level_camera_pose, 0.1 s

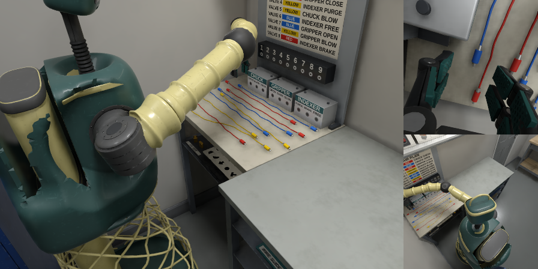R 146 633 1503, 0 100 0, -88 0 -48, 58. Base. Camera 1585, -5 56 83, 100 9 0
R536658626500600500412500452058 B500500500

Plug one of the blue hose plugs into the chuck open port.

R536658625500600501412500453058
